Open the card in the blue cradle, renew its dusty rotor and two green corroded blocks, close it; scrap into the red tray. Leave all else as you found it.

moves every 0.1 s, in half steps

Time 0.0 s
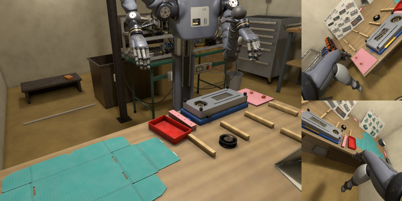C526 R491576502500600500527500404096t515488623i521606624m504606625r487607622l472604602e465469574 L616577517500600500473500596096t515512623i521394624m504394625r487393622l472396602e624592586

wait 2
Li501500500r500511501l500502501
Li502500500m501500500r500542494l502524507
Li502500500m502500500r502564467l506554496
Lr503552448l507562468
Lr502525456l504538454
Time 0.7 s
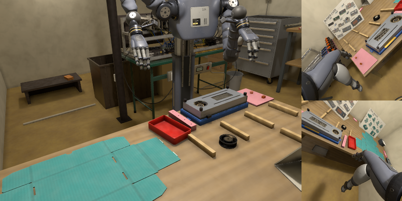C526 R491576502500600500527500404096t515488623i521606624m504606625r487607622l472604602e465469574 L616577517500600500473500596096t515512623i523394624m506394625r489457592l477449598e624592586

Lr501504479l502512463
Lr500500495l500500484
Lr500499495l501500494
hold
Ri501500500r500489501l500498501
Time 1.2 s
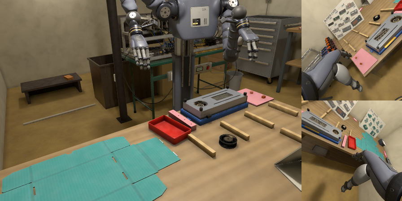C526 R491576502500600500527500404096t515488623i521606624m504606625r487607622l472604602e465469574 L616577517500600500473500596096t515512623i523394624m506394625r490460567l479461560e624592586

Ri502500500m501500500r500458494l502476507
Rm502500500r502436467l506446496
Rm502500500r503448447l507439468
Ri501500500r502476456l504462454
Rl502488463
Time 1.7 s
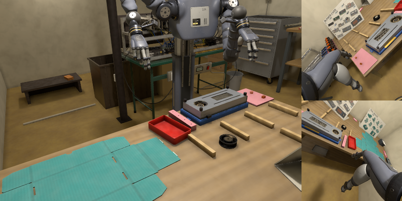C526 R491576502500600500527500404096t515488623i523605624m506606625r490539575l478539577e465469574 L616577517500600500473500596096t515512623i523394624m506394625r490460567l479461559e624592586

Rl500500483
Rt500501500i500499500m500499500r500501495l501500494 Lt500499500i501502501m500501500
R517498506500494500500t500509501i500488501m500491500 Lt500491501i501512501m500509500
R544498513500486500500t500511501i500485501m500488500 L500498500t500488501i500514501m500512500
R570496521500478500500t500515501i500487500m500488500 Lt500486501i500512500m500512500
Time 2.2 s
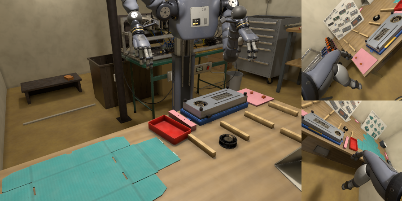C526 R495576503500600500532500405086t515495624i524595626m506599625r490540566l479539560e465468574 L616577517500600500473500596086t515505624i524406626m506401625r490460567l479461559e624592586

R590496526500472500500t500512500i500489500m500488500 Lt500489500i500510499m500512500
R602496529500466500500t500513500i500488500m500488500 Lt500489500i500511500m500512500
R607496533500464500500t500513500i500487500m500488500 Lt500487500i500512500m500512500
R607494533500464500500t500513500i500488500m500488500 Lt500487500i500513500m500512500
R607494533501464498500t500511500i500488500m500488500 Lt500489500i500512500m500512500
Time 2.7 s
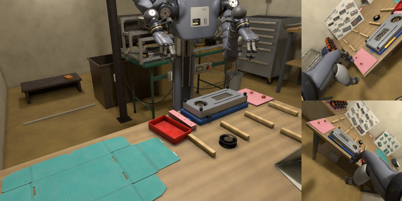C526 R522575511499600500559500419048t515515624i524576625m506580625r490540566l479539559e469468568 L616577517500600500473500596049t515486624i524423625m506420625r490460567l479461559e624592586

R607494533501464498500t500509500i500488500m500488500 Lt500491500i500512500m500512500
R608494531501466498500t500509500i500495500m500488500 Lt500491500i500505500m500512500
R602496529501468498500t500508500i500496500m500495500 Lt500491500i500505500m500505500
R596496528499468497500t500503500i500498500m500495500 Lt500497500i500503500m500504500
R585496526499472497500i500499500m500499500 Lt500496500
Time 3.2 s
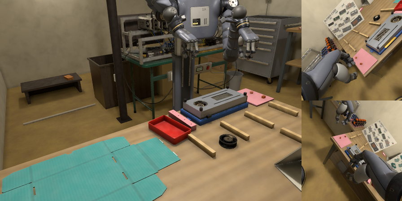C526 R550574520500600500582500442023t515527625i524565625m506566626r490540566l479539559e481467556 L617577517500600500473500596024t515473625i524434625m506434625r490460567l479461559e624592586

R574496521500476500500t501509498i499495499m500494498r500500499l500500499 Lt500496499i500503499m500504499r500500499
R565496517500478500500t500501500i500499500m500499500r500500499l500501500e535504470 Lt501485496i499507498m500508497r500500497l500499498
R556496516499482497500t501509498i500495499m500495499r500500498l500500499e513518473 Lt500496499i500503499m500502499r500500499l500499500
R536498511499488497500t499498501i501502501m500502501r500500501l500500501e501518479 Lt500503501i500498501m501498501l500500501
R514498504i500502500r500500501e496510491 Lr500500501
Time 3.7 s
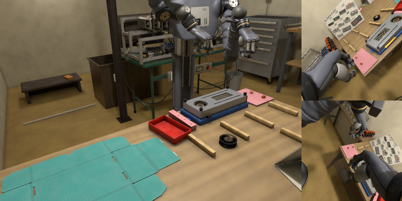C526 R567573525500600500591500458013t516533623i524561625m506561625r490540565l479539559e490468548 L617577517500600500473500596013t515466623i524439624m506438624r490460565l479461559e624592586

Rt499496501e495506497
Ri500501500 Lm500499500
hold
hold
L499498497498506499500
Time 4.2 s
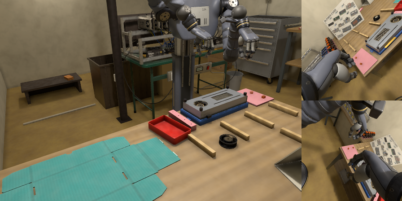C526 R567573525500600500591500459020t515530624i524564625m506564625r490540566l478539560e489469548 L617577517500600500473500596020t515471624i524436625m507436625r490460566l479461560e624592586

L495492492496514495500
L493488489494520491500e527496491
R500500500 L491486485491528487500e544492487
L487482483491538485500e552488485
L485482483490546482500e561484486
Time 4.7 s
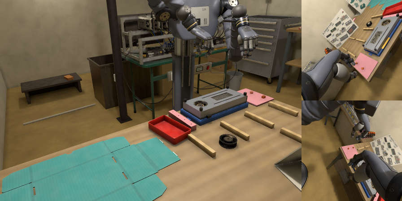C526 R567573525500600500591500459020t515530624i524564625m506564625r490540566l478539560e489469548 L615574514508600494492506599020t515471624i524436625m507436625r490460566l479461560e632590583

L482486487491550480500e571480486
L482488491492554479500e580474487
L483494496495558478500e586466488
L488500504498560477500e591460491
L494506513501560479500e595454496
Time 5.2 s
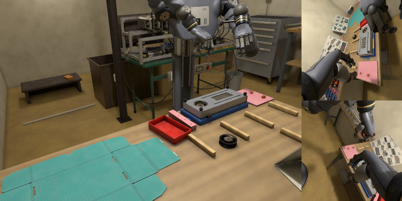C526 R567573525500600500591500458020t515530624i524564625m506564625r490540566l478539560e489469548 L611571511523595479547508588020t515471624i524436625m507436625r490460566l479461560e654582580

L500512522506560483500e597446500
L507518530511556483500e596440506
L517520537515552488500e593436514
L524518544519546493500e588432522
L531514548520540498500e583432529
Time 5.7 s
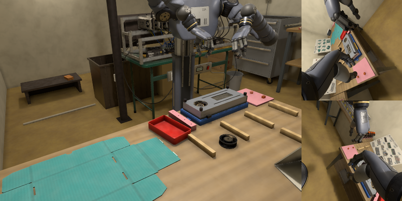C526 R567573525500600500591500459020t515530624i524564625m506564625r490540566l478539560e489469548 L614576520525594477584491554020t515471624i524436625m507436625r490460566l479461560e678566582

L534510550522534502500e577432535
L537506550522528507500e568436538
L537500550520522510500e559438542
L535494546519516515500e552444545
L531490541516510515500e543450544
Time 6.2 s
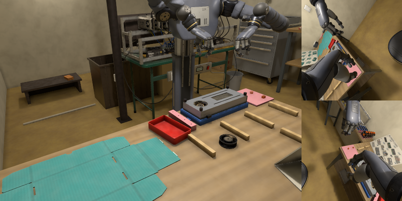C526 R567573525500600500591500459020t515530624i524564625m506564625r490540566l478539560e489469548 L623577533514598490595490530020t515471624i524436625m507436625r490460566l479461560e696549593

L525488535515504514500e535460541
L522486528512502515500e527466536
L518486521509502513500e521470530
L514488516508500510500e516478524
L509492513505500508500e508484514
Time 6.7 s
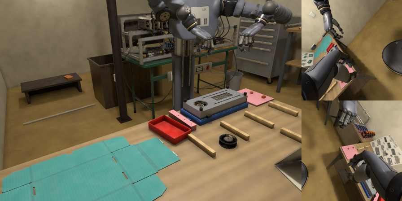C526 R567573525500600500591500459020t515530624i524564625m506564625r490540566l478539560e489469548 L628573541502600499596498527020t515471624i524436625m507436625r490460566l479461560e703540602

hold
hold
L500500500
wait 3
R497498498
R491494492498502499500
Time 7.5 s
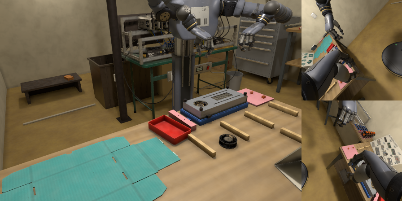C526 R567573525500600500591500459020t515530624i524564625m506564625r490540566l478539560e489469548 L628573542500600500596500527020t515471624i524436625m507436625r490460566l479461560e704539603

R484490485496506500500
R473486478494510498500
R464482470493512500500
R458478466491514499500e460500529
R451472464489516498500
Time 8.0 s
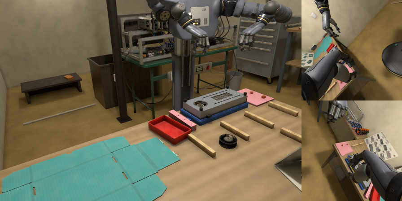C526 R560569519501600495587497452020t515530624i524564625m506564625r490540566l478539560e482468554 L628573542500600500596500527020t515471624i524436625m507436625r490460566l479461560e704539603

R444472465489518495500
R438470463489520495500
R434470465490522494500
R434472470490522494500e432530551
R433476474491522492500e427542551
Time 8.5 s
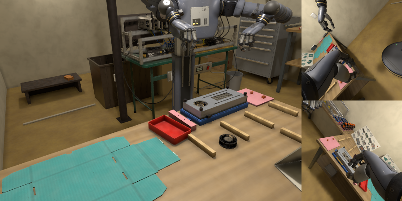C526 R543561508504599483575486436020t515530624i524564625m506564625r490540566l478539560e465473566 L628573542500600500596500527020t515471624i524436625m507436625r490460566l479461560e704539603

R435482480492522490500
R437488484493522489500
R445494489496522488500e442560546
R453500492499520487500e447568540
R463508495503518488500e452574531
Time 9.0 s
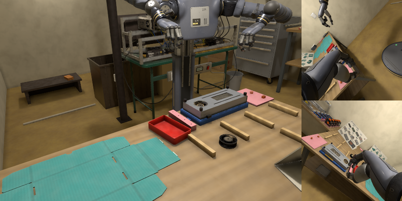C526 R528558504511597477560475424020t515530624i524564625m506564625r490540566l478539560e448488579 L628573542500600500596500527020t515471624i524436625m507436625r490460566l479461560e704539603

R474514500506514487500e462576523
R486520503506510487500e469578516 L500500500
R500524504509508486500e476578504
R515526507510502488500e484578492
R530526509509498489500e490580482
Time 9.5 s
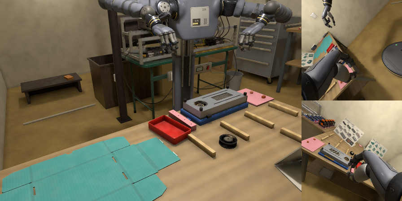C526 R525563504523596483548474417020t515530624i524564625m506564625r490540566l478539560e440509582 L628573542500600500596500527020t515471624i524436625m507436625r490460566l479461560e704539603

R542524512508494491500e498574473
R552522514510488492500e501566465
R560520517510484495500
R564514519508482498500e517554451 Le501500498
R566512523507480500500e522542447
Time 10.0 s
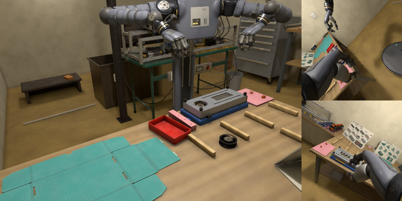C526 R539569509530595494556478420020t515530624i524564625m506564625r490540566l478539560e442527572 L628573542500600500596500527020t515471624i524436625m507436625r490460566l479461560e704539603

R572508524503476502500e526530441
R568508527503476507500e532522438
R561506527502476508500e532510442
R554504527501476510500e535502444
R548502526500476512500e533496448
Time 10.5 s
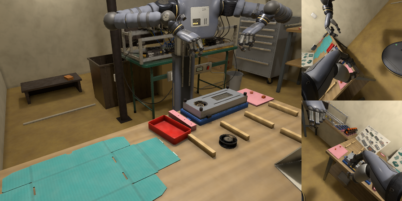C526 R557571516524597503573484434020t515530624i524564625m506564625r490540566l478539560e450532556 L628573542500600500596500527020t515471624i524436625m507436625r490460566l479461560e704539603

R541502526499478513500e533492452
R534504524496478514500e532482457
R529504521496480514500e526480462
R523502517496484514500e526482467
R516502515496486514500e523482472
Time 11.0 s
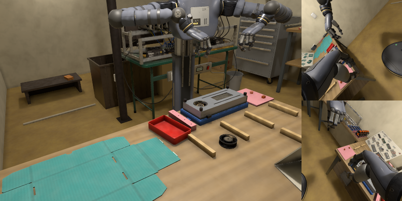C526 R565572522510599503586493450020t515530624i524564625m506564625r490540566l478539560e459528545 L628573542500600500596500527020t515471624i524436625m507436625r490460566l479461560e704539603

R511502512497488512500e522480476
R508502510496490510500e516480482
R505502508497492508500e513486487
R504502505498494506500e513490491
R502500504500496504500
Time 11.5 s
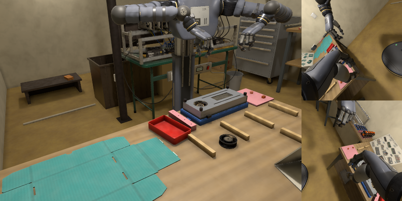C526 R567573525501600501591499458020t515530624i524564625m506564625r490540566l478539560e464523540 L628573542500600500596500527020t515471624i524436625m507436625r490460566l479461560e704539603

R501500503499498502500
hold
R500500500
hold
hold
R500504500e501502498 L500504500e500506500
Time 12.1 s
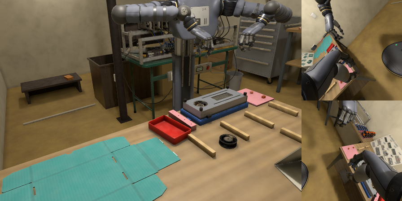C526 R567573525500600500591500459020t515530624i524564625m506564625r490540566l478539560e464523540 L628573542500600500596500527020t515471624i524436625m507436625r490460566l479461560e704539603

R500516500e501514498 L500516500e500518500
R500528500e501528498 L500528500e500530500
R500530500e500532500 L500530500e500532500
R500520500e500520500 L500520500e500522500
Re500508500
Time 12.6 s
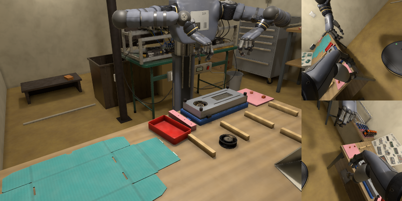C526 R567579525500600500591500459020t515530624i524564625m506564625r490540566l478539560e464529540 L628579542500600500596500527020t515471624i524436625m507436625r490460566l479461560e704545603

hold
hold
hold
hold
B500500498
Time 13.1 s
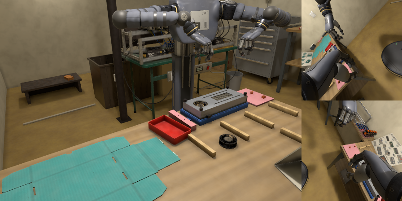C526 R567579525500600500591500459020t515530624i524564625m506564625r490540566l478539560e464529540 L628579542500600500596500527020t515471624i524436625m507436625r490460566l479461560e704545603

B500500491
B500500481
B500500470
L497500498 B500500461
R496500500 B500500452
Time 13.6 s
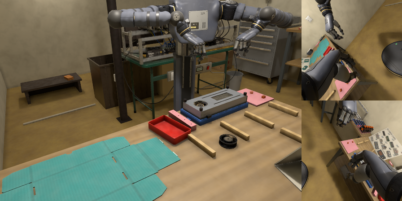C526 R556579526500600500586500450020t515530624i524564625m506564625r490540566l478539560e457529549 L618579536500600500599500517020t515471624i524436625m507436625r490460566l479461560e701545592

B500500445
B500500438
L497498501 B500500432
B500500427
B500500423
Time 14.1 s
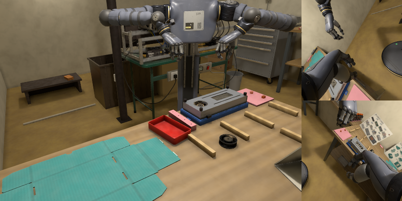C526 R529579532500600500571500430020t515530624i524564625m506564625r490540566l478539560e440529579 L592579527500600500600500492020t515471624i524436625m507436625r490460566l479461560e687545562

B500500420
B500500419
B500500420
B500500421
B500500423
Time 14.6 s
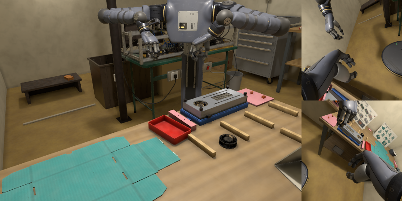C526 R500579549500600500547500412020t515530624i524564625m506564625r490540566l478539560e429529620 L559579525500600500593500462020t515471624i524436625m507436625r490460566l479461560e660545530

B500500427
B500500433
B500500439
B500500446
L503500499 B500500454
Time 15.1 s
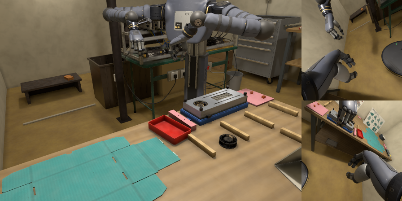C526 R482579567500600500525500403020t515530624i524564625m506564625r490540566l478539560e430529654 L534579530500600500581500442020t515471624i524436625m507436625r490460566l479461560e631545511

B500500463
B500500472
B500500482
L503500499 B500500492
R502500497 B504500498
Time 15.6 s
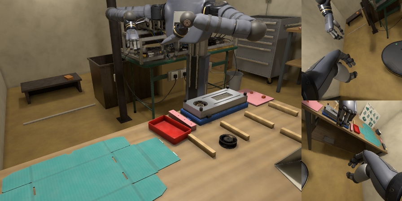C526 R478579574500600500517500402020t515530624i524564625m506564625r490540566l478539560e432529667 L526579533500600500576500436020t515471624i524436625m507436625r490460566l479461560e620545505

B512500500
R499500497 B523500501
B533500501
L494504494 B542500500
B550500500
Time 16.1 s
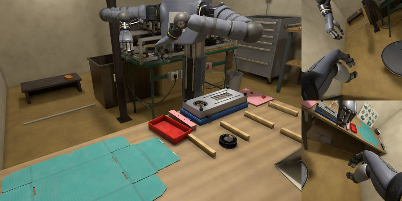C526 R467579561500600500517500402020t515530624i524564625m506564625r490540566l478539560e423529656 L516579520500600500576500436020t515471624i524436625m507436625r490460566l479461560e611545495

B557500500
B562500500
B565500500
B567500500
B568500500
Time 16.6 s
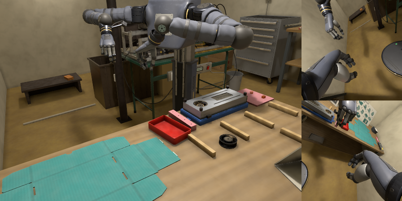C526 R445579534500600500517500402020t515530624i524564625m506564625r490540566l478539560e402529630 L494579493500600500576500436020t515471624i524436625m507436625r490460566l479461560e590545469

B566500500
B563500500
B559500500
B553500500
B545500500
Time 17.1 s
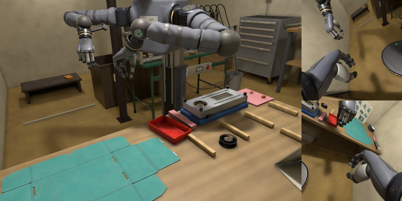C526 R424579509500600500517500402020t515530624i524564625m506564625r490540566l478539560e381529605 L473579468500600500576500436020t515471624i524436625m507436625r490460566l479461560e568545443

B536500500
B527500500
B517500500
hold
B501500504
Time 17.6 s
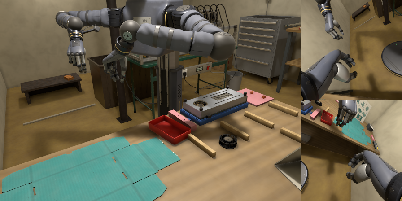C526 R417579501501600500517500402020t515530624i524564625m506564625r490540566l478539560e372529595 L466579460500600500576500436020t515471624i524436625m507436625r490460566l479461560e560545433

B499500512
B500500521
B500500529
R500502496 L500502496 B500500536
B500500544
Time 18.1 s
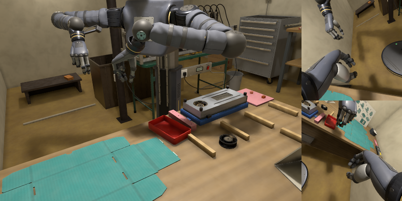C526 R424579492500600500527500404020t515530624i524564625m506564625r490540566l478539560e370529583 L477579457500600500583500444020t515471624i524436625m507436625r490460566l479461560e571545438

L504498500500498500500 B500500550
R503498499 B500500557
B500500563
B500500568
B500500572
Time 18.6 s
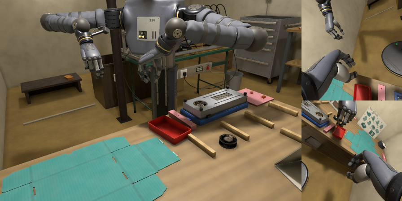C526 R443579475500600500549500413020t515530624i524564625m506564625r490540566l478539560e369529552 L502579452500600500594500465020t515471624i524436625m507436625r490460566l479461560e597545455

B500500576
B500500579
L502500501 B500500581
B500500582
B500500583
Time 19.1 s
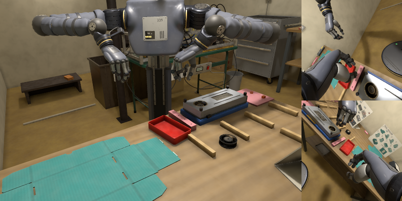C526 R472579459500600500573500431020t515530624i524564625m506564625r490540566l478539560e378529511 L536579456500600500600500495020t515471624i524436625m507436625r490460566l479461560e625545486

B500500583
B500500582
B500500579
B500500576
B500500573
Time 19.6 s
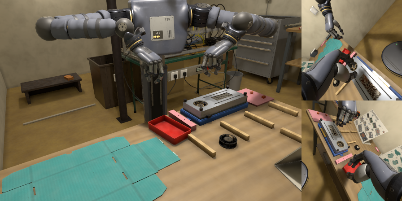C526 R501579453500600500589500454020t515530624i524564625m506564625r490540566l478539560e399529474 L563579467500600500598500522020t515471624i524436625m507436625r490460566l479461560e642545524

B500500568
B500500563
B500500557
B500500551
L498500499 B500500544
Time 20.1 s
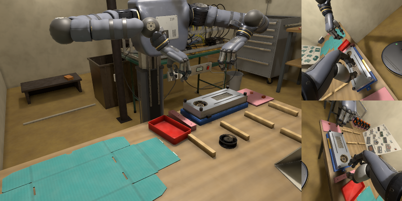C526 R528579455500600500597500477020t515530624i524564625m506564625r490540566l478539560e423529451 L585579483500600500589500545020t515471624i524436625m507436625r490460566l479461560e647545556

B500500536
R497500501 B500500529
B500500521
B500500513
R498500499 L497500498
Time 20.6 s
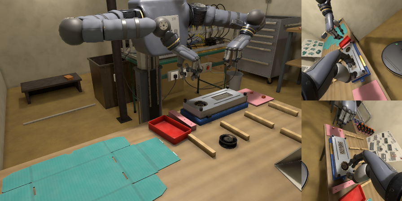C526 R537579457500600500599500485020t515530624i524564625m506564625r490540566l478539560e434529443 L591579490500600500585500553020t515471624i524436625m507436625r490460566l479461560e647545570

hold
hold
hold
hold
R500502500500506500500 L500502500500506500500
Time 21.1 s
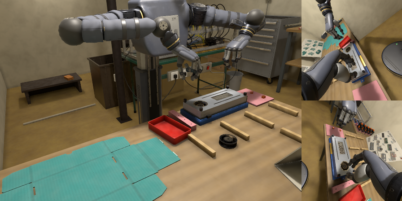C526 R537579456500600500599500485020t515530624i524564625m506564625r490540566l478539560e434529443 L591579490500600500585500552020t515471624i524436625m507436625r490460566l479461560e647545570

R497510501500536500500 L500510500500536500500
R497520501499566502500 L498518499500568500500
R497524501500582500500 L497522498500582500500
R498522499500584500500 L498524499500586500500
R497522501499584502500e582518471 L498524499500586500500
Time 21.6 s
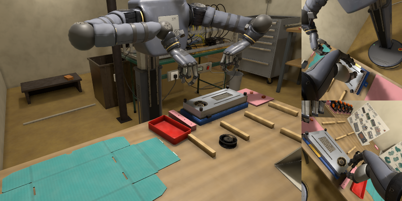C526 R536584457500600501570500428020t515530624i524564625m506564625r490540566l478539560e443533440 L591584489500600499599500489020t515471624i524436625m507436625r490460566l479461560e644549557

R497522501499586502500e597520474 L498522499500586500500
R497522501499586502500e603524480 L498522499501586498500
R497524501499584502500e603514487 L497522498501586498500e473486431
R496524502499584502500e602488492 L497524498500584500500e479458437
R496522502499586502500e598464496 L498522499500584500500e481436441
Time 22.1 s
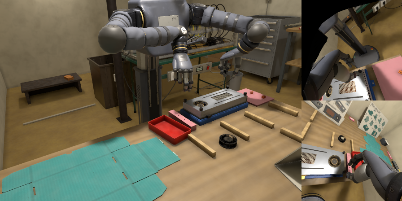C526 R535590457501600501506500400020t515530624i524564625m506564625r490540566l478539560e468535435 L590590489500600500567500426020t515471624i524436625m507436625r490460566l479461560e637547538

R496526502499586502500e589456502 L497524501500586500500e476428440
R497530501499580502500e577458506 L498530499500582500500e472436444
R497536498499558502500e551476506 L498538499500558500500e477454462
R498540499502532501500e530490505 L498542499500534500500e485478479
R499536502502514501500e521494504 L499536502e490494486
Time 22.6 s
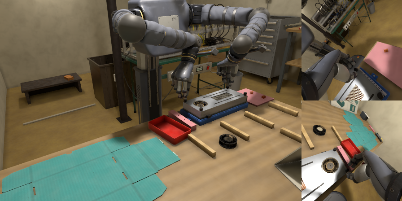C526 R534600457500600500448500415020t515530624i524564625m506564625r490540566l478539560e485528436 L590600489500600501511501401020t515471624i524436625m507436625r490460566l479461560e631533525

R500526500e514496504 L500526500500504500500e494496494
Re506496502 L500514500
R500504500
hold
hold
R499502502 L499502502
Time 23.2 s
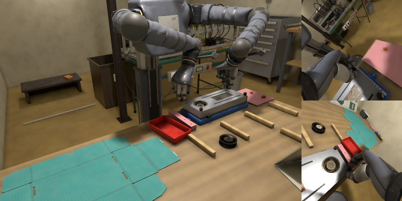C526 R534603457500600500447500415020t515530624i524564625m506564625r490540566l478539560e487527437 L590603489500600501510501401020t515471624i524436625m507436625r490460566l479461560e630533524

R499504502 L501506503498498499500
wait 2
R500500500
hold
Rt500505500i500495500m500496500 Lt500495500i500505500m500504500
Rm500495500 Lm500505500
